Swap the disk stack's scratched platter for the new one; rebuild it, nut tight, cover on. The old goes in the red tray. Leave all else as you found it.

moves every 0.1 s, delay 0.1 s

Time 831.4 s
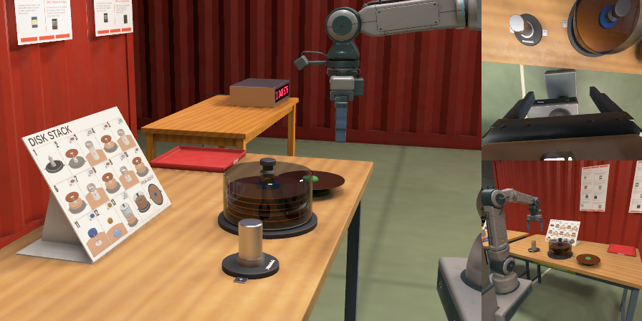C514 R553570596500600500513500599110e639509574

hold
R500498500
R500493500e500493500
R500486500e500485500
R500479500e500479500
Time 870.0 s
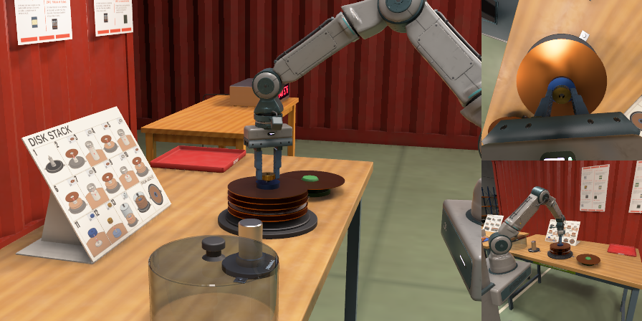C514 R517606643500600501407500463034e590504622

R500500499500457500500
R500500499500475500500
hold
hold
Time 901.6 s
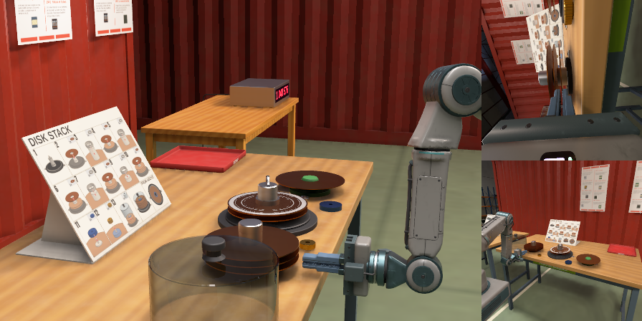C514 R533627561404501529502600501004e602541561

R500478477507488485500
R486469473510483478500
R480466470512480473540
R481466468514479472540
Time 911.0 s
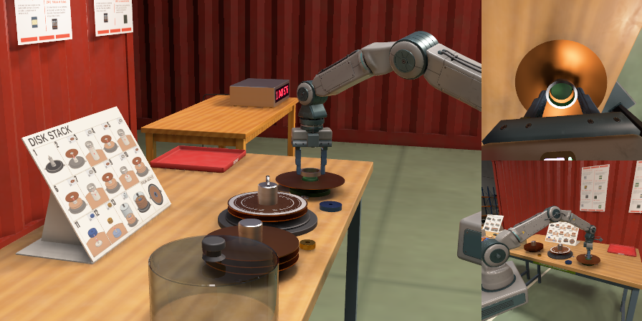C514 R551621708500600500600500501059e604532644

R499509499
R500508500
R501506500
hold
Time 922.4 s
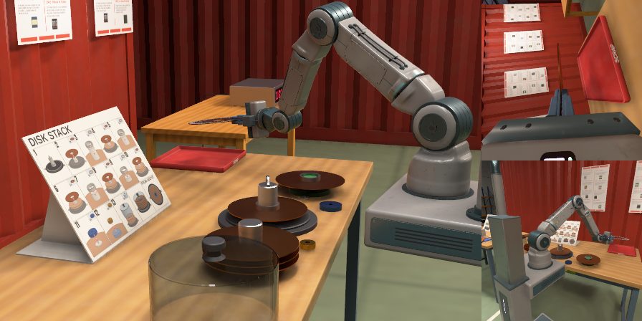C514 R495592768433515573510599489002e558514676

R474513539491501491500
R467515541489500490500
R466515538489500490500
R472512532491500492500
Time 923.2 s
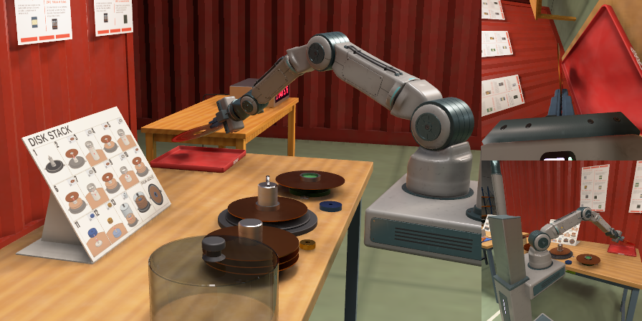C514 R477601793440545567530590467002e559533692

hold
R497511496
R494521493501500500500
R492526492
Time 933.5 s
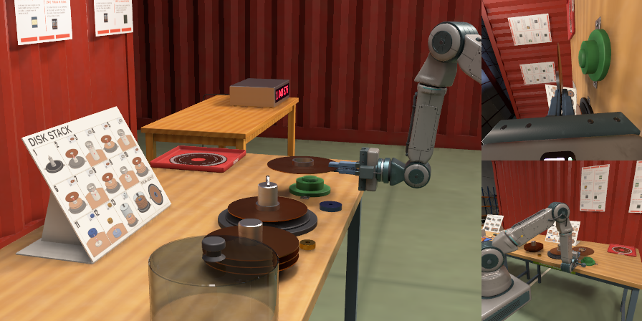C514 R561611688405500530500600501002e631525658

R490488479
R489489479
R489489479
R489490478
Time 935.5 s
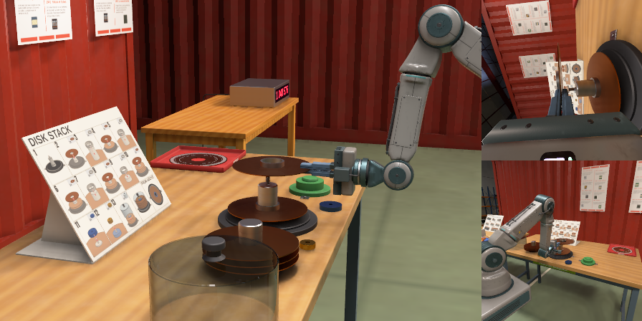C514 R536600643405500530500600500002e616516635

R494508487
R497515494
R499520497
R500520500
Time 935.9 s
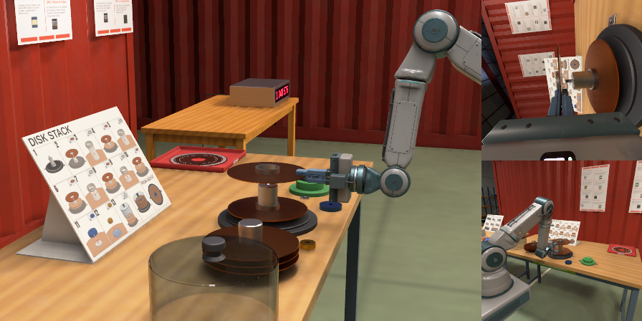C514 R534603637405500530500600501002e612520634

R500515500
R500508500
hold
hold
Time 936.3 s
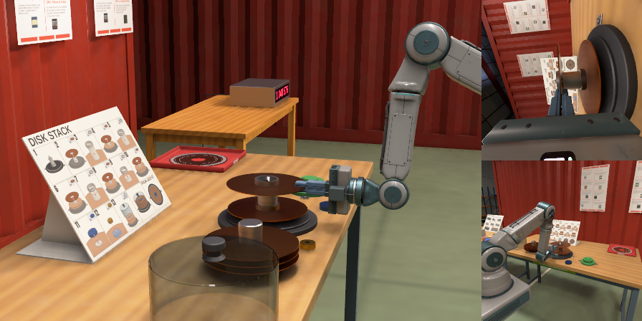C514 R533610637405500530500600501002e609526635

R501503500
R502507500
R502511500
R502516500
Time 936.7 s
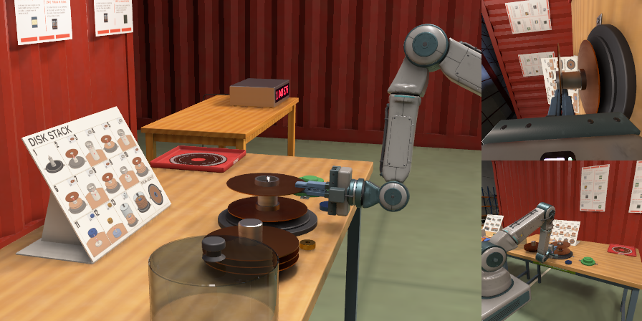C514 R533610637405497530498600501002e608528635

R502522500
R502527500498500493500e494510499
R499522500498500492500
R500512500498500494500
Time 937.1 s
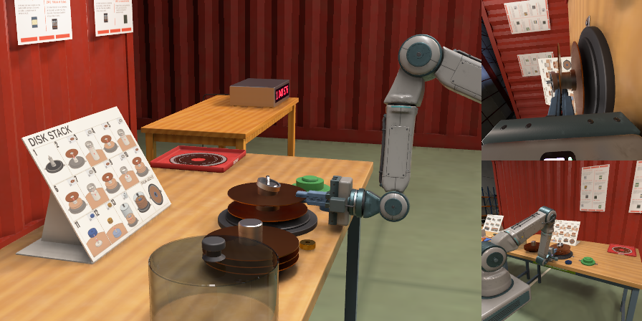C514 R534617637405499530500600501002e606533636

R500507500
hold
R500500500
hold
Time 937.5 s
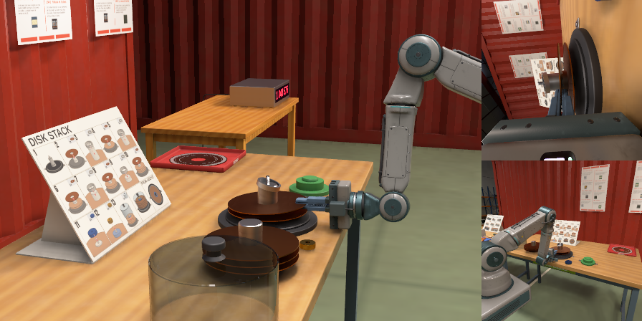C514 R534621637405505530505600499002e606533636

R500500500500500500515
hold
hold
hold
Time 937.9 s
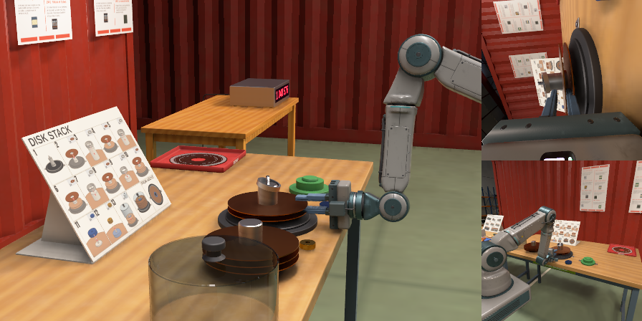C514 R534621637405505530505600499017e606533636

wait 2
R513500496
R527500491
R535499487
R532497483
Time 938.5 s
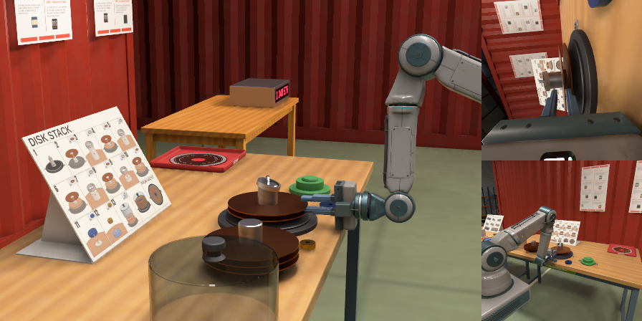C514 R539621635405506530506600499017e606532636

R515492476
R495488469501500501500
R478483462
R470481457500500502490
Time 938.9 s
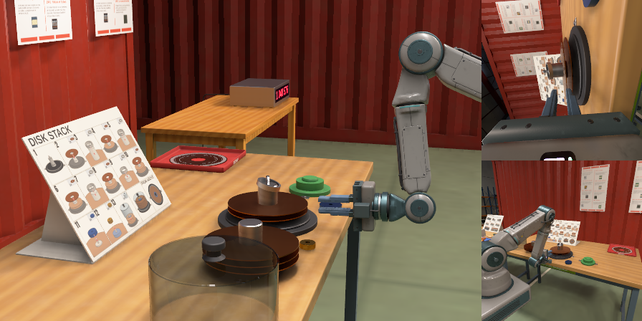C514 R546618626405505530505600499017e605531633

R469483452e490493468
R473488448500500501500
R480496444501500501500
R489504443
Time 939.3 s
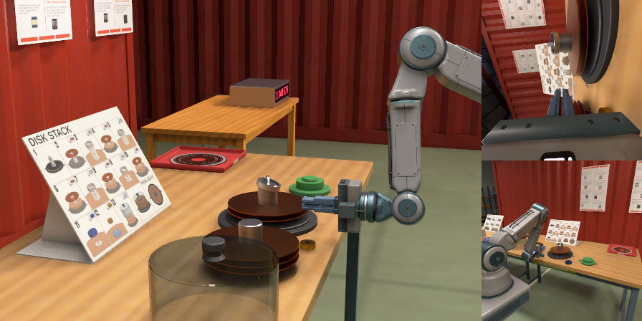C514 R533612607405503530503600499004e601529621

R497514443500500501500
R504519444500500502500
R509524446
R512525448
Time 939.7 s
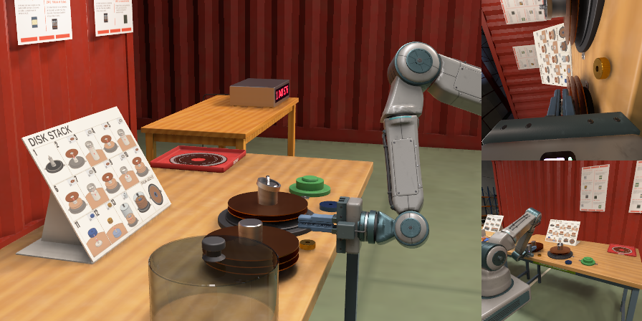C514 R531616583405501531501600500004e593538607

R511524454500500501500
R506520461
R495514477
R487507491
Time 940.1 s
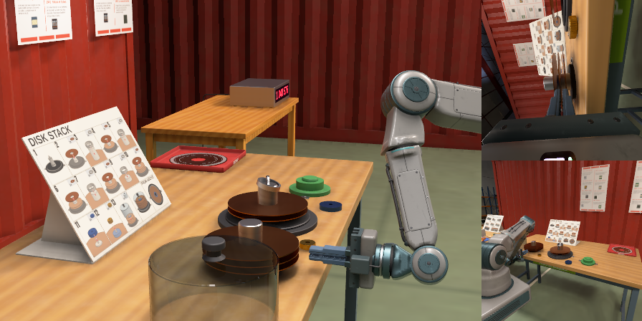C514 R535626564405500531500600500004e588551593

R489503499
hold
hold
hold
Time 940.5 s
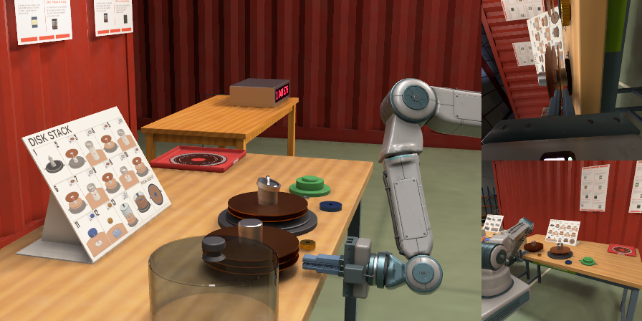C514 R531628562405500531500600500004e588554591

hold
hold
R494499502501500501500
R488499504
R485500505
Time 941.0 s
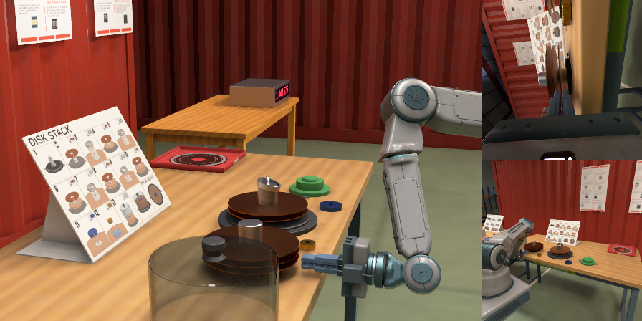C514 R529627562405499531499600501004e588554591

R485500505
R484499505
R485499505
R491500503
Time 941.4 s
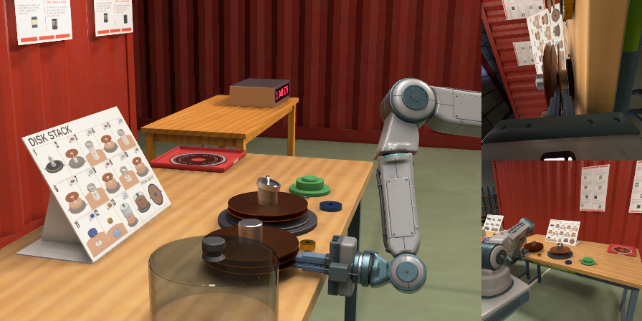C514 R523627564405499531499600501004e588554592

R497500501
hold
R500499500500500500495
hold
hold
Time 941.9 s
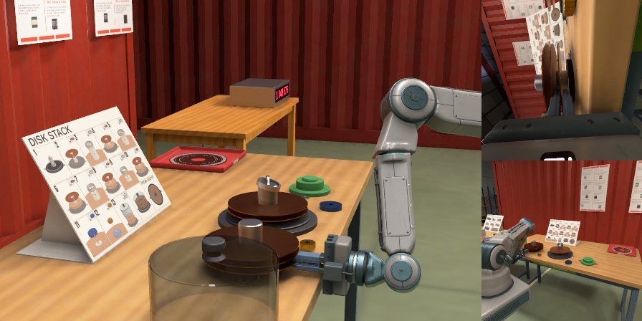C514 R521627565405499531499600501004e588554592

hold
hold
hold
R500492500
R500484500
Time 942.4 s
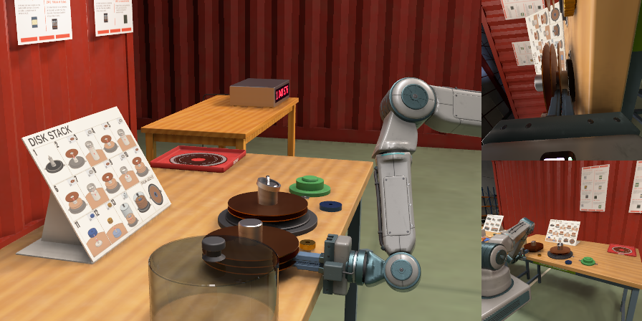C514 R521627565405499531500600501002e588553592

R500473501
R500469501
R500466500
R500467500
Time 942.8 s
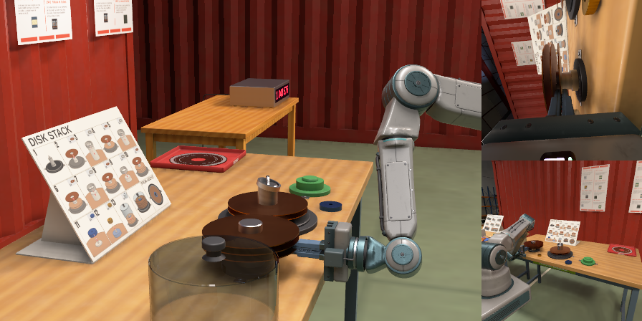C514 R521619565405501530501600500002e590546594

R500468502
R501472504
R502476511
R503482518
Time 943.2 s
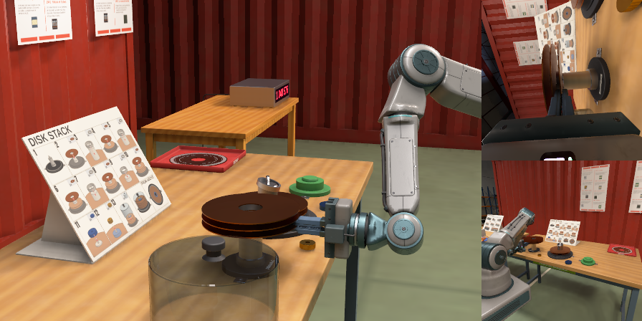C514 R522607565405501531501600500002e593535597

R504485528
R505486534
R506485538
R507486538
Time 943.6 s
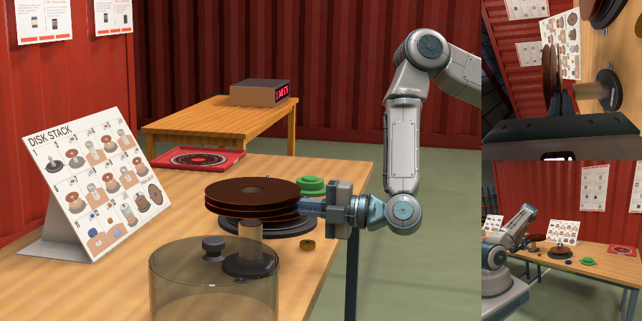C514 R523601575405501530501600500002e597528604

R507487538501501503500
R506488539
R506491539
R507492539
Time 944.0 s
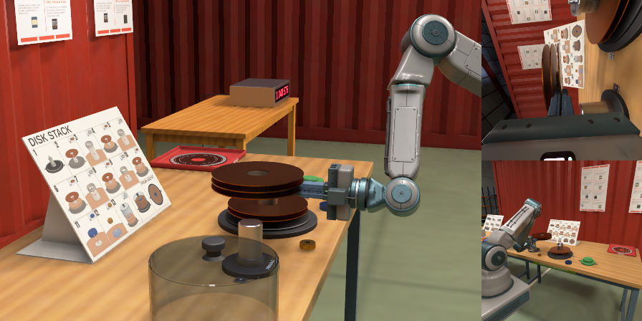C514 R526596591405500531500600501002e603521613

R507495540
R507497540
R506500540
R507502539
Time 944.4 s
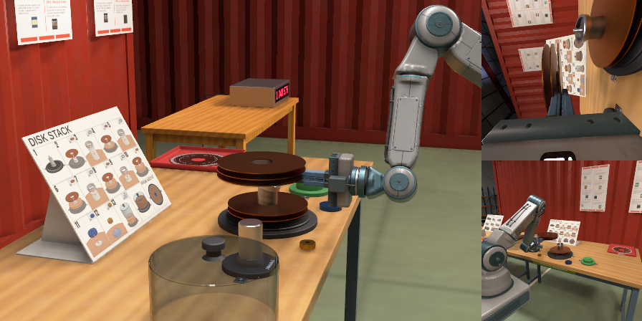C514 R529595607405500531500600501002e608517621

R507504539
R507506539
R506507538
R506506537
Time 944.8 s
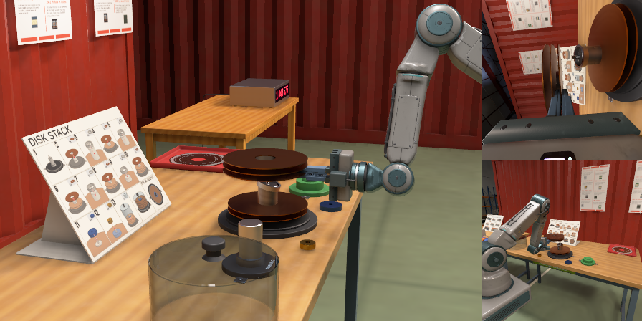C514 R532597623405500531500600501002e612516629

R505507530
R504510522501500502500
R502515511
R501519505
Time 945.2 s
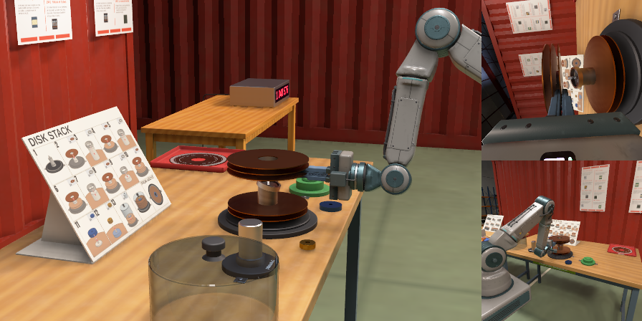C514 R534601636405499531500600501002e614519636

R501520501
R501517501
R501510500
hold
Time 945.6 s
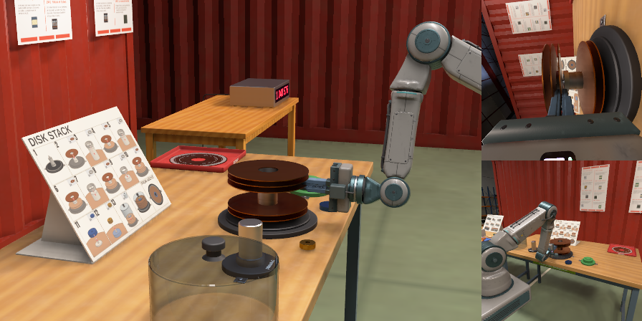C514 R534609637405499531499600501002e611527638

hold
hold
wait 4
R500501500500500502500
R500504500
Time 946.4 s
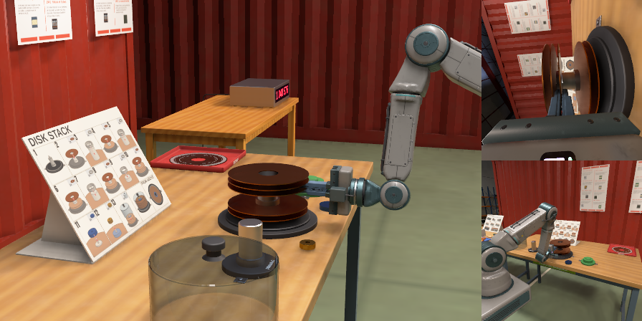C514 R534610637405499531500600501002e610527638

R500507500
R500508500
R500510500
R500512500
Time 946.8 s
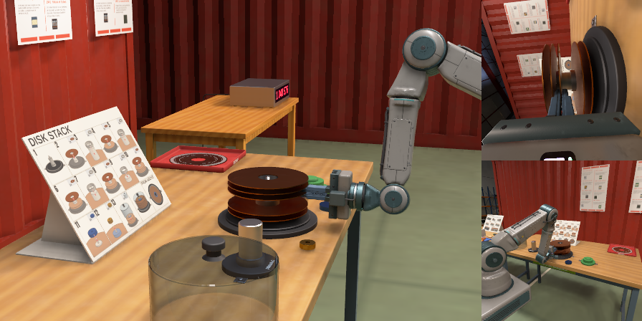C514 R534613637405499531500600501002e609530639

R500511500
R500508500
hold
hold
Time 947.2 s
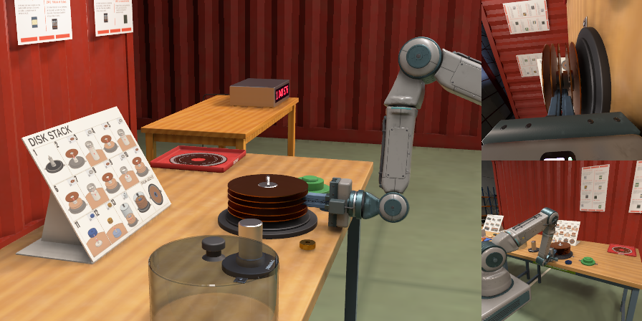C514 R534618637405499531499600501002e607535640

R501498500
hold
R500499500500500500510
R500499500500500500505
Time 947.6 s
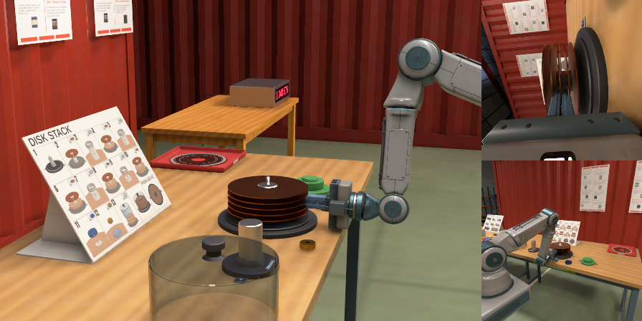C514 R534619637405499531499600501007e607535640

hold
hold
hold
hold
R513500496
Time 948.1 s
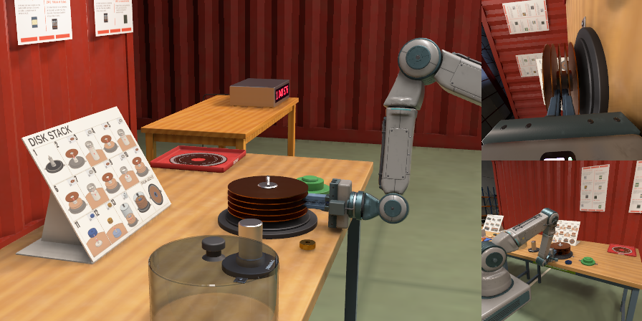C514 R534619637405499531500600501004e607535640

R527500493
R539499492499501498500
R541498497497502495500
R537496509494506487500
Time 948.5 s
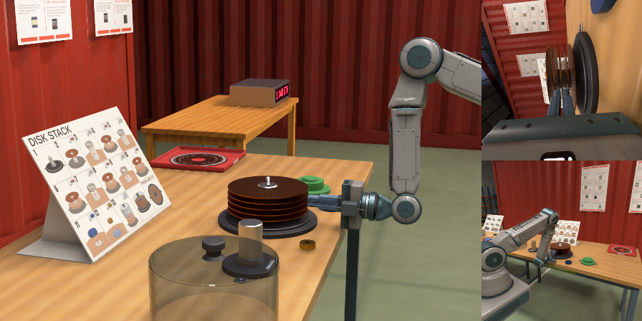C514 R543619635405501531501600500004e608534641

R531495522491510478500
R527492531489512472500
R528492535488512469540
R533492535488509467540
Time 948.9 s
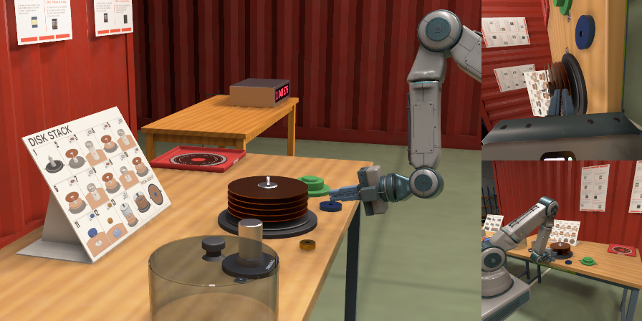C514 R556617642413529540526596487004e621516641

R539491532488505465540
R547490528489499465540
R552489523489494467500
R556490519489490470500
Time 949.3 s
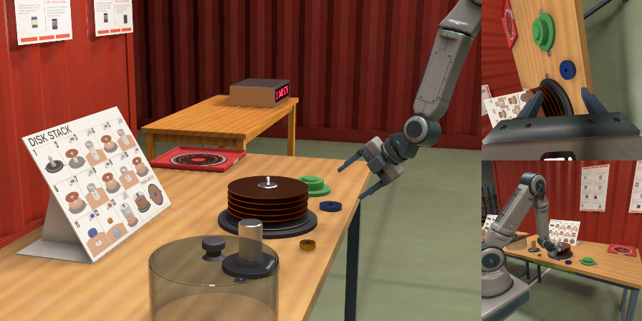C514 R572613655440571538564571470084e643491629

R556490515490486472500
R558491513490483473500
R559491513490482474500
R557494513491484476500
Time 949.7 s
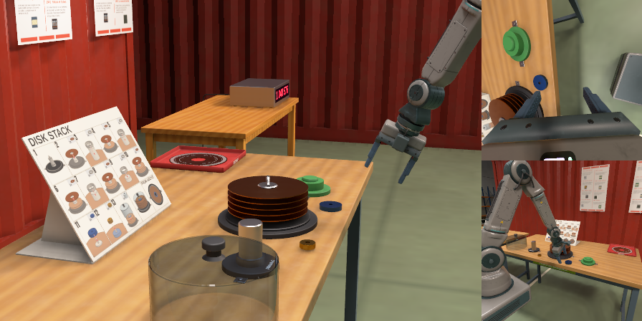C514 R595608661468593517591536477084e655482619

R551500512492485478500
R537513509494489483500
R524526506496492489500
R512534503498496494500
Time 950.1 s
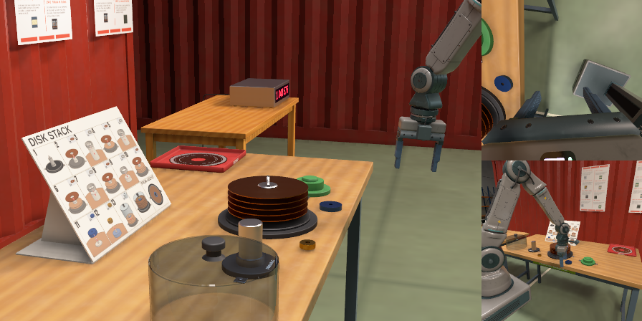C514 R615608665494600502600506494084e656483621

R504532502
R501520500
R500508500
hold
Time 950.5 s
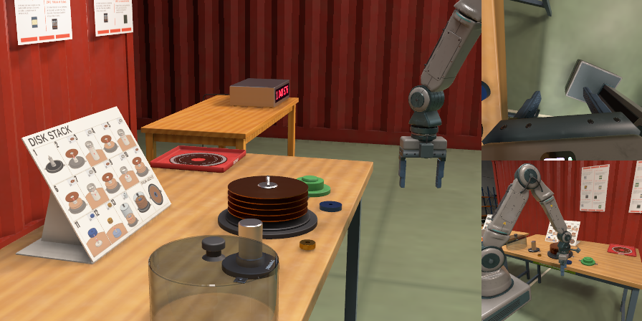C514 R618620666499600500600501497084e650488628

hold
hold
hold
hold
R500501500
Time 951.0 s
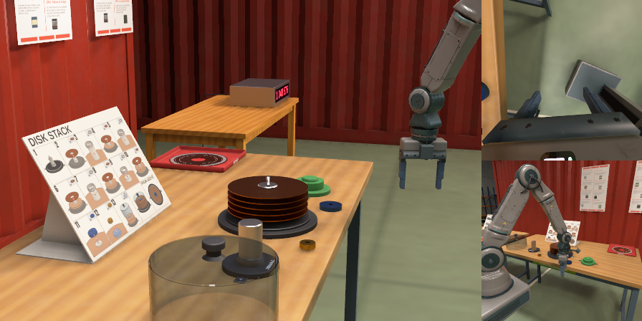C514 R618620666499600500600501497084e649488628

hold
hold
hold
B504500502
B514500507
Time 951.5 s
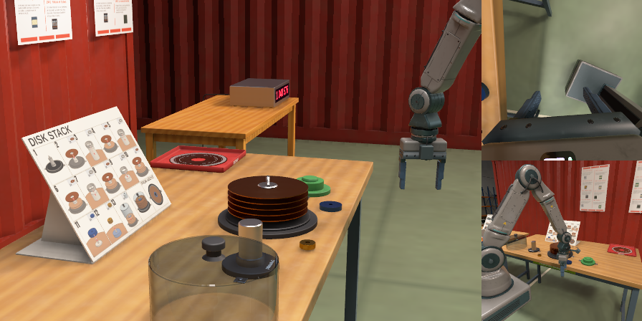C514 R618620666499600500600501497084e649488628

R499500500 B528500515
B543501524
B554502530
B561502534
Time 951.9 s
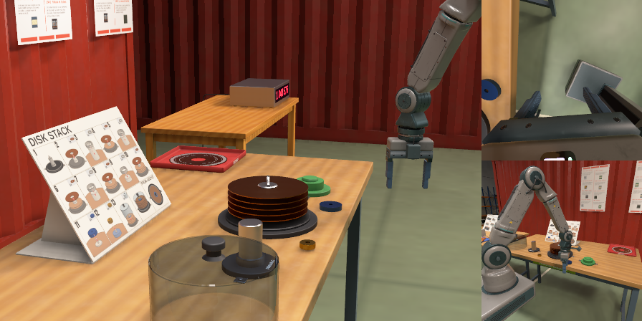C514 R607620668499600500600501501084e639488631

R499500500 B563502533
B561502532
B554502529
B544501523
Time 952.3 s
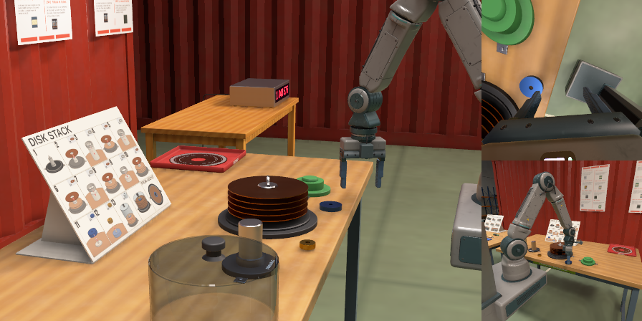C514 R576620670499600500599501510084e612488636

B530501514
B515500506
hold
hold
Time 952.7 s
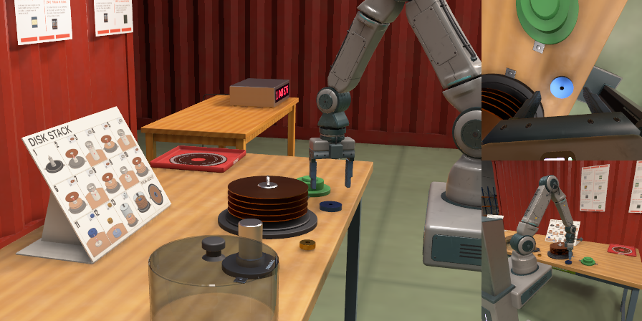C514 R559620670499600500599501515084e597488638

hold
hold
hold
hold
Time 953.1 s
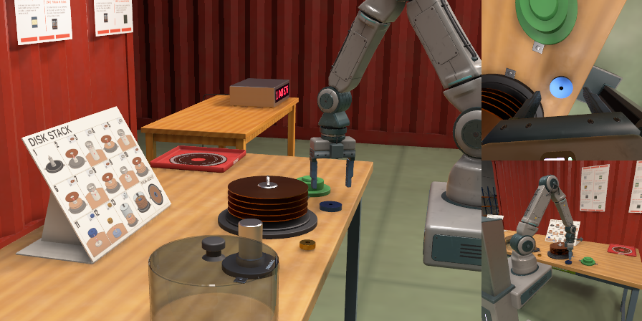C514 R560620670499600500599501515084e597488638

R500509497
R500518494
R499525494
R499527496500500500492
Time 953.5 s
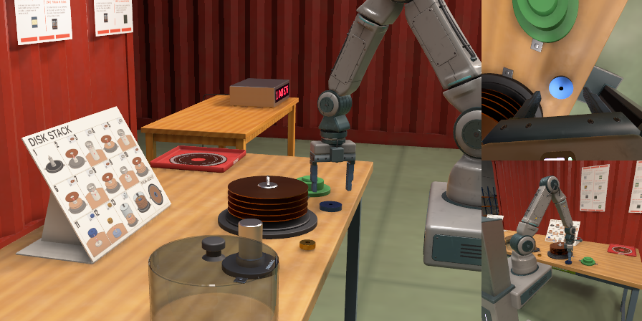C514 R560624669499600500599501515084e595490639

R500524498
R500518499
R500509500
R500503500
